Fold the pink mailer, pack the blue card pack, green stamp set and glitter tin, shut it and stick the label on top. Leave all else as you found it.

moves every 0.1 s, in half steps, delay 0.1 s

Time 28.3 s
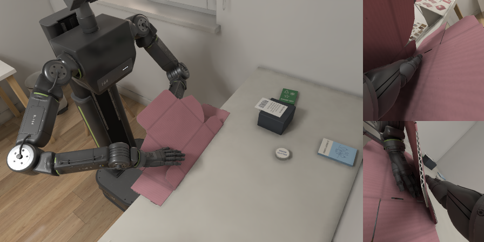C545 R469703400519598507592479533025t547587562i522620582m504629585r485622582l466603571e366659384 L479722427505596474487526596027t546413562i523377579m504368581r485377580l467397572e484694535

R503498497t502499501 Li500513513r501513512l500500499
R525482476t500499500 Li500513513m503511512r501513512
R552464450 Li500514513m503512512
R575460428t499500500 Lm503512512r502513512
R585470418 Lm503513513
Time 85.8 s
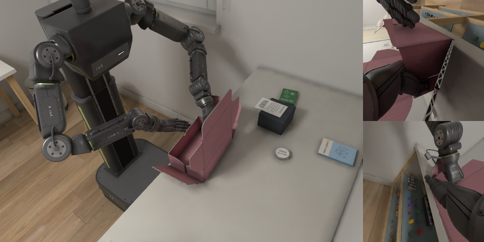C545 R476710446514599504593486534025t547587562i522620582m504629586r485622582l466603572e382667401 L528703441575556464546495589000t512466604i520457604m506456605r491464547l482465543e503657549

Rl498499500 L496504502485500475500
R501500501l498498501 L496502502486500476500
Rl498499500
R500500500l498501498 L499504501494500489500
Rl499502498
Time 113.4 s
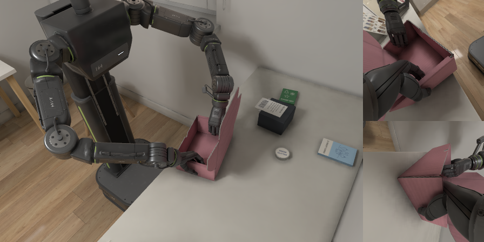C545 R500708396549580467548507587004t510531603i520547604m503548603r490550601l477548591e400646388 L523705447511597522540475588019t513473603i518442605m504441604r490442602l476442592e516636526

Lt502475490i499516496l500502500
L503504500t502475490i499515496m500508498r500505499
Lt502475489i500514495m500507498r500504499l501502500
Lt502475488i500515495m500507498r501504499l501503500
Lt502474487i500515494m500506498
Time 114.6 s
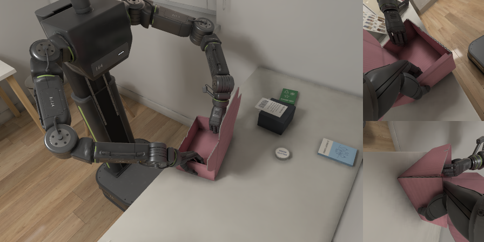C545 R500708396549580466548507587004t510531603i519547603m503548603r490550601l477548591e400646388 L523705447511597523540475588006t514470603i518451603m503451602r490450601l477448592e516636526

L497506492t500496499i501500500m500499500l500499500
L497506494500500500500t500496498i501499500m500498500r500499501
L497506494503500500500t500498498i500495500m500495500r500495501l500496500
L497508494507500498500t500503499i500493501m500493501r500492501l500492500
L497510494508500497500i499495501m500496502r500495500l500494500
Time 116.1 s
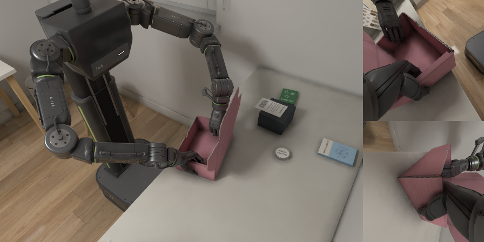C545 R500708396549580466548507587004t510531603i519547603m503548603r490550601l477548591e399646388 L524707448513595529539469587006t513469602i517452603m503450603r489447602l477445592e515637523

Lt504473486
L497502497497502503500t504472485
L497500500489502506500i499514494
L499498501479500511500
L500496503472500512500
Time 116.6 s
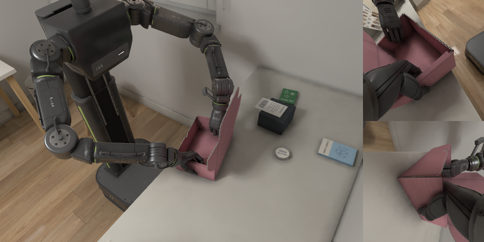C545 R500708396549580467548507587004t510531603i520547603m503548603r490550601l477548591e399646387 L524707448512596525540473588005t513469602i518452604m503451603r489450602l477449592e515637526

L499496504471500514500r501505498
L499496501t504470484i498517492m501507498l500503500
L497496500490500505500
L497496497496500502500
hold
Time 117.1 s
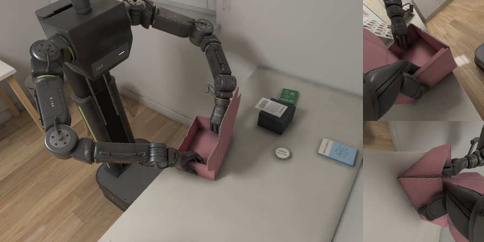C545 R500708396549580467548507587004t510531603i520547604m503548603r490550601l477548591e399646387 L524707448505599511541488591004t515468603i523452604m504451604r490451602l477451592e515640532

hold
L497500500491502489500t502472485i493515493r500503499
L497500500484502477500t501476488i493514494m500505498r500502499
L497498500479502467500t500479490i494513494m500504498e504492537
L499498499478502465500t501481492i497512495m500504498r500502499
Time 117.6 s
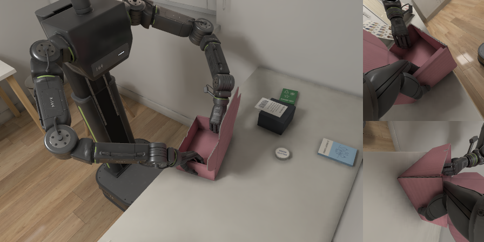C545 R500708396549580467548507587004t510531603i520547604m503548603r490550601l477548591e399646387 L524707448514599505540490591004t514468603i519452604m504451604r489451602l477452592e515639536

L500500497478502465500t502483493i499511495
L499500499476502464500t502484494i500510496m500504498r500502500
L500500500476502464500t502484494i500509497r500501500
L499500499476504464500t502485494m500503499
L500502500476504464500i499508497r501502499
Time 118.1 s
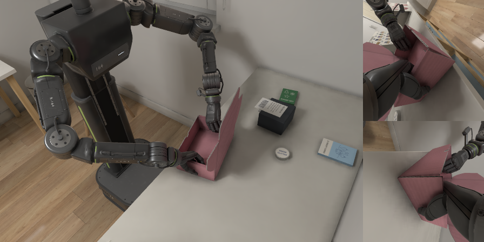C545 R500708396549580466549507587004t510531603i520547604m503548603r490549600l477548591e400646387 L524706447540591488540495592005t513469603i518452604m504451604r489451602l477452592e514641544

L499502499478502465500t502485494
L500500497485500475500
L501500499r500501500l501502499
Li500507497
hold
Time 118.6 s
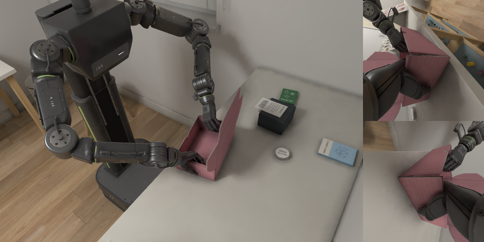C545 R500708396549580466549507587004t510531603i520547604m503548603r490549600l477548591e400646387 L525706447556580477540498592005t514470603i517453604m504451604r490451602l477452592e510647548

Ll500501500
hold
L501506499
L501512499
L501516499
L501520499
L501524499
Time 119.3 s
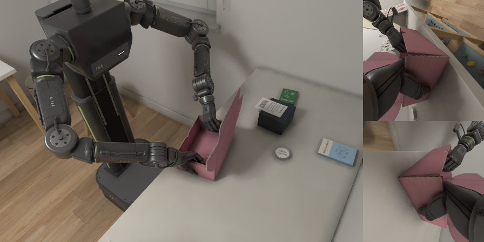C545 R500708396549580466549507587004t510531603i520547604m503548603r490549600l477548591e400646388 L525707447556580477540498592005t513470603i517453604m504452604r490451602l476452592e510647548

L503528500t501485495i500505499m500501500r500503499
L503528500
L503528500
Lm500501499
L506528500i500504498
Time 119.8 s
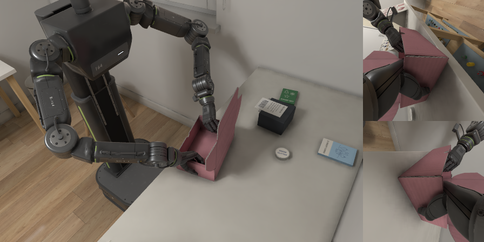C545 R500708396549580466549507587004t510531603i520547604m503548603r490549600l477548591e400646388 L524708447555581478540498592005t511471604i517454604m504452604r490453602l477453592e510647547

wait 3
Rt507531483r500499500l500499500 L503524500t504483494i500505498
Rt507531482 L503520500500502497500t503487496i500504499
L501516499t501495499i500501500r500501500
Rr500499500l500499500 L500510500500500497500t500501500i500499500m500499500r500499500l500499500
L497494500t500501500m500498500r500498500l500498500
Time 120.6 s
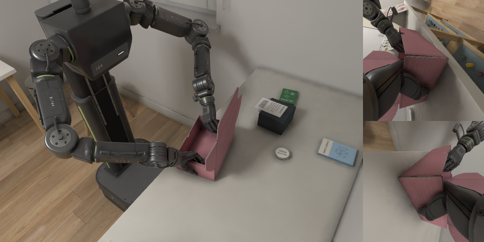C545 R500708396549580466549507587004t510531603i520547604m503548603r490549601l477548592e400646388 L524708447554581478540498592006t510472604i517454604m504453603r490453602l477453592e510647547

L493470502499498499500t500501500i500498500m500497500r500497500l500497500
L489434503497498503500t501502500i500497500m500497500r500497500l500497500
L485400508495494512500i500497500m500497500r500497500l500497500
L481382509492488523500t500501499
R496514502 L478380512489482536500t500501499i500498500m500498500r500498500l500498500
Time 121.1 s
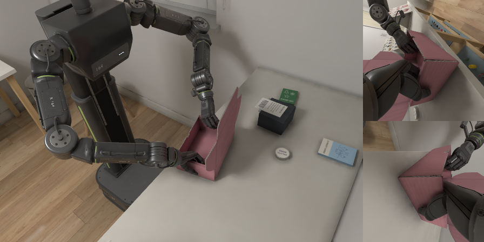C545 R500708396549580466549507587004t511531603i520547604m503548603r490549601l477547592e400646387 L522696448551583478538501593013t511476604i517450604m504449603r490449602l477449592e512641551

R491514495500502500500 L474380514489478544500t501506500i500493501m500493501r500491500l500492500
R484514485500506500500 L472380512488478549500t501503501i500494501m500495501r500493500
R478514474500508500500 L473382505488478549500t502508501i500489501m500491501r500490500l500490500
R470514464499510499500 L478384488486476547500t501502501i500495501m500497501r500497500l500495500
R469514460500512500500 L491394459486476547500t501507500i500492500m500492501r500493500l500492500e516474474
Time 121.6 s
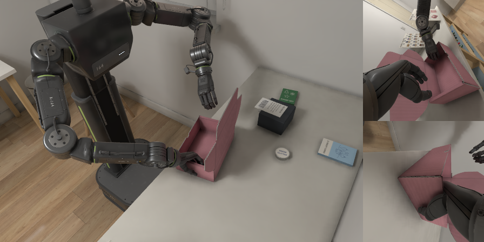C545 R498708393547581464552507585004t511532603i520548604m503549604r490549601l477548592e397645386 L516669450525594476518520596028t512482604i518441605m504440605r490439602l476439592e515632557

R469514460500514500500 L502406431485476546500t500510500i500489500m500489500r500490500l500489500e518484446
R472514460500514500500 L511418415480474539500t500510500m500490500r500490500
R470514461500514500500 L512424408476468529500
R470514461499512499500 L512426408472464521500l501498500
R470514464500512500500 L511426406469460512500
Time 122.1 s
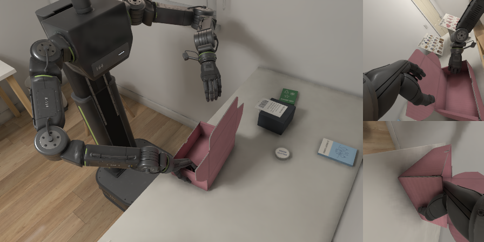C545 R493708386544581460560507579004t511532603i520548604m503549604r490549601l477548592e391644385 L516649434503593465490535593050t512492605i518429605m504429605r489428602l476427592e518632542

R475514468500510500500 L509426405468458511500
R479514475499508501500 L511430403466456510500l500499499
R485514484 L516436400468456508500
L522450397469460507500
L532480396479472505500l499498499
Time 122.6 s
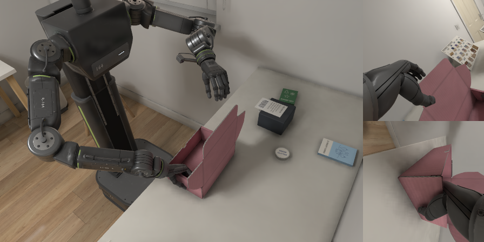C545 R489708381541580457565507576004t511532603i520548604m503549604r490549601l477548592e389644384 L520633413509583445458553574052t512493605i518429605m504429605r489428602l477427592e515637521

L537508401l499499499
L529518431496494499500l499498499
L514514464
L504506490
hold
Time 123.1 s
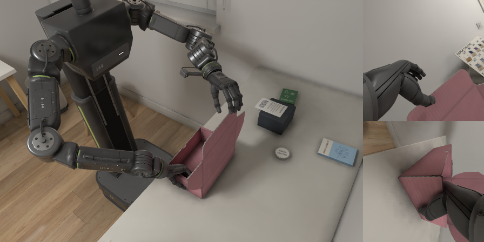C545 R489708381541580457565507576004t511532602i520548604m503549604r490549601l477548592e389644384 L526633397512579441451557566052t512493605i518429605m504429605r489428602l477429593e511638509

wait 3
L500502497
hold
hold
L497502497
hold
hold
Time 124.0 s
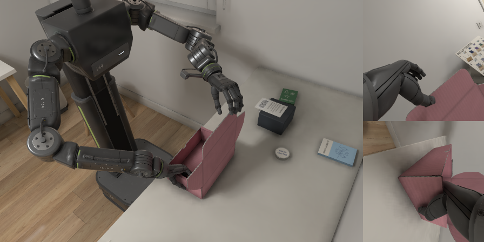C545 R489708381541580457565507575004t511532602i520548604m503549604r490549601l477548592e389644384 L526634397513579440451557566052t512493605i518429605m504429605r489428602l477429593e511638509

L499500499
L500508500i500501500r500504500l500501499e503498506
L500522503t501493500i500504500m500502500l500501499
L502534507499498499500t500498500i500503500r500502500l500497499
L502540507t500496500i500505500m500505500r500505500l499498498
L502542507499498499500t500496500i500505500m500509500r500505500l499503498
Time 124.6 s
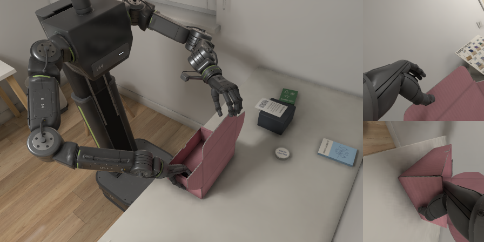C545 R489708381541580457565507575004t511532602i520548604m503549604r490549601l477548592e389644384 L526638398513579440451558565046t513490605i518432605m504430605r490431602l478431593e510641511

L502542507499498499500i500505500m500505500r500505500l499506499
L502536507t500496500i500505500m500505500r500505500l500502499
Lt500496500i500504500m500503500r500504500l500504500
Lt500496500l500503500
Lt500494499i500503500
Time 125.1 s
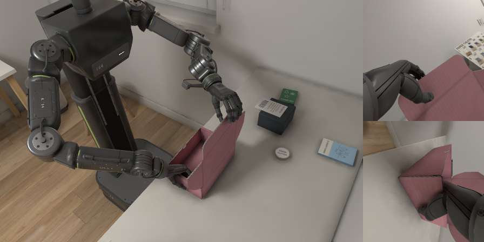C545 R489708381541580457565507575004t511532602i520548604m503549604r490549601l477548592e389644384 L527645399515578439450559564032t513484605i517439605m504439605r490439602l477436592e509645513

Lt500498500i500502500m500502500r500502500l500502500
Lt500495500i500505500m500505500r500505500l500505500
hold
Lt500495500i500505500m500505500r500505500l500505500
Lt500496500i500505500m500505500r500505500l500505500
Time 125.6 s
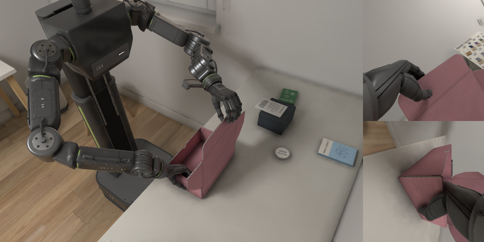C545 R489708381541580457565507575004t511532602i520548604m503549604r490549601l477548592e389644384 L527645399515578440450559564020t513477605i517445605m504445605r490444602l477443592e509645513

Lt500496500i500505500m500505500r500505500l500505500
Lt500496500i500505500m500505500r500505500l500505500
Lt500495500i500505500m500505500r500505500l500505500
Lt500495500i500505500m500505500r500505500l500505500
Lt499500500i500501500m500505500r500505500l500505500
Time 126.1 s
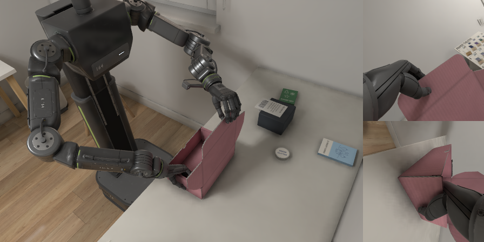C545 R489708381541580457565507575004t511532602i520548604m503549604r490549601l477548592e389644384 L527645399515578440450559564008t513472605i518451606m504452605r490452602l476450592e509645513

Lm500505500r500505500l500506500
Lt500495499i500504499m500500499r500505500l500505500
Lt501484495i500509497m500501498
Lt502475490i499513495m500503497
Lt503472487i499515493m500505497
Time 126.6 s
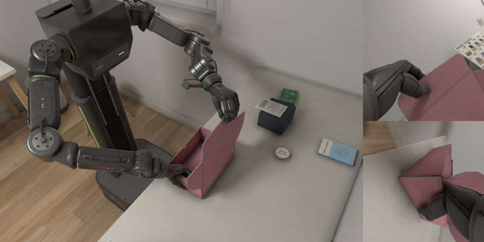C545 R489708381541580457565507575004t511532602i520548604m503549604r490549601l477548592e389644384 L527645399514578440450558564002t513469604i518453605m504456603r490458602l476457592e509645513

Lt502475488i499515494
Li499515494m500503499
hold
hold
R494514497500500500500
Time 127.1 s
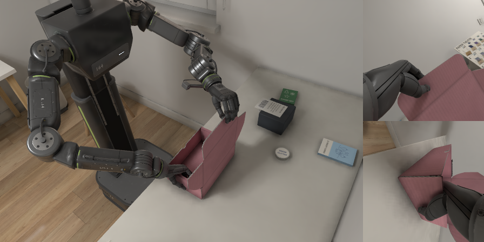C545 R489708381541580457565507575004t511532602i520548604m503549604r490549601l477548592e389644384 L527645399514579440450558564000t513467604i515454605m503458603r490459602l476457592e509645513

hold
Li501515494m500504498r500501500l501501500
L497500500493502496500
L493502504485504489500
L489504509477508484500
L486506512472512480500
L484508515467516477500
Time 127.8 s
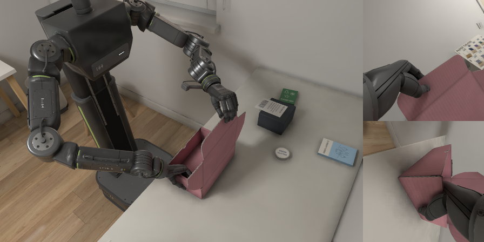C545 R489708381541580457565507575004t511532602i520548604m503549604r490549601l477548592e389644384 L526645400517572433456567560000t513468604i516453605m503459603r490460602l477458592e507650517

L482510516462520476500
L481514518461520477500
L481518518462520479500
L481520518464516480500
L482524516465514481500t501477490i500517493
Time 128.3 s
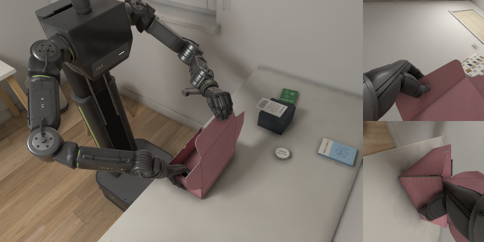C545 R489708380541580457566507575004t511532603i520548604m503549604r490549601l477548592e389644384 L521647403516549414476586545000t513467604i516452606m503459603r490460602l477458592e498663523

L483528512468510484500
L485532510470506486500
L486532509473502488500
L488534508478500491500t500481491i498519492m501505498
L490534505486500495500i497519491m501507496
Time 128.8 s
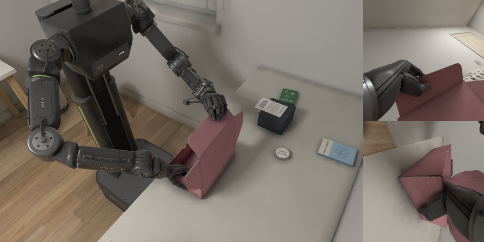C545 R489708381541580457566507575004t511532603i520548604m503549604r490549601l477548592e389644384 L518651406515526405489596525000t514464603i519451606m503457604r490460602l477458592e483674521

L492534503491500497500t500484492i499520491
L493532502t500492497i501510497m501505498
L491526497t501500500i499499500m500501500
L491522497504500501500t501500500i500497501m500499500r501501499l500499500
L490518496506500503500t501501499i500496500r501501499l500498500
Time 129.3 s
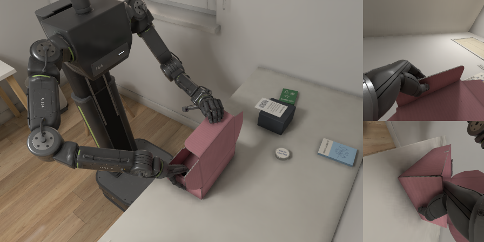C545 R489708381541580457566507575004t511532603i520548604m503549604r490549601l477548592e389644384 L516655408516520403492598519000t513466604i517452606m503454605r489456604l477457592e478677521

L490518496507500504500t501499499i500499500m500501499r501503498l501500500
L491520495506500505500t500500499i500499500m500501500r500503498l501500500
L494524495509500505500t500506501i500494500m500496500r500498498l500494500
L494528495509500505500t500514501i500490499m500490500r501489498l499481499
L496528496510500507500t500509501i500496499m501493500r501493499l501486499
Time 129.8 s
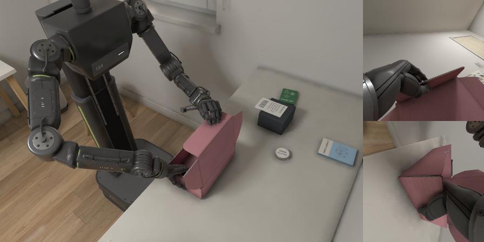C545 R489708381541580457566507575004t511532603i520548604m503549604r490549601l477548592e389644384 L514659408516525404490597523008t513469603i517447606m502450605r488450603l477451593e478678523

L497528497510500507500t500510501i500494500m501489500r501489498l502488498
L500530497510500507500t500504500i500499500m502495500r501495498l501497499
L501532496510500507500t500508500i501493499m502491499r502492498l500494500
L501532496512500505500t500505500i501497499m502497499r502497499l499498501
L503532494513500507500t500509500i501492499m501493499r501494499l500495500
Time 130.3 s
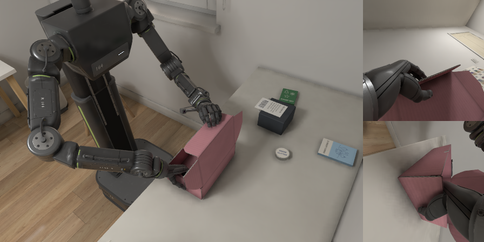C545 R489708381541580457566507575004t511532603i520548604m503549604r490549601l477548592e389644384 L514664409515531406487595529035t513482604i518437605m504433605r490432601l478434591e479678525

L504532493513500507500t500506500i500495500m500497500r500498500l499497500
L507530493512500508500t500510500i500492500m500493500r500495500l498490499
L507526493510500507500t500511500i499491500m500491500r500494501l499491499
Lm499492500r500497501l499492497
Lt500505500l500498499
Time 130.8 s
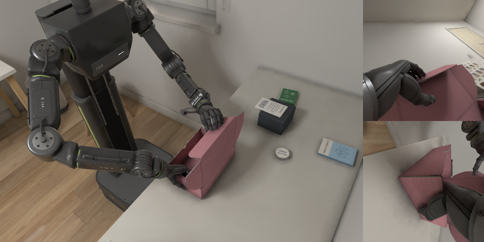C545 R489708381541580457566507575004t511532603i520548604m503549604r490549601l477548592e389644384 L515669409515538409484592535060t513495604i518425605m505419604r491417600l476419589e481677525

Lm499500500r499504501l500502500
Lm499502500r499506502
Lm499503501r499507502l500503501
Rt506524488i497489495m501494498 L482502511t500504500i500496500m499499501r500505502l500498499
R494510497t505520492i497491497m501496499r500499500 L450496539r500505502
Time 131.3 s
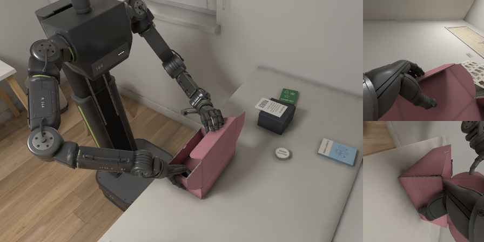C545 R489708381541580457566507575004t511532603i519548604m503549604r490549601l477548592e389644384 L515669409514538409484592536066t513499604i517422605m503418605r489416601l477420590e481677526

R496508499t502510497i499496499m500498500l500499500 L429486571513500504500t500505500i500495500m500498500r500504502l499495498
R497504497t500501500i501499500m499500500r500499500l501500500 L423476595527500506500t500505500i500495500m500497500r500502502l499495497
R499502499t500499500i501500500m499500500r500501500l500501500 L438476611541500508500m500498500l499497498
R499500499t500499499i501501499m500501499r500502500l500502500 L462488623550498508500m500499500e596408638
R496482502t501499499i501502499m500502499r500503500 L491500631554498509500r500501500e602380631
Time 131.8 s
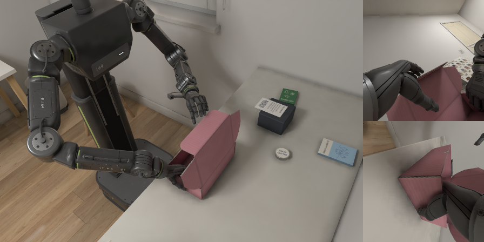C545 R489708380540581457565507575008t510529603i519549604m503550604r490550601l477549592e389644384 L502666429514557419480582554079t513506604i517415605m503415605r489417603l477418589e488671551

R492454506t501498500i501503500m500503500r500503500l500503500 L515508631554498509500r500499499
R488426510t501493501i501507501m500506501r500505500l500506500e477464481 L527512629556498511500r500498499
R482412513t501493501i499506501l500506500 L533514626555498508500
R474412514503506500500t501495501r500504501l500507500 L534514625555498508500
R462420514511516500500t501498501 L537516622555496508500
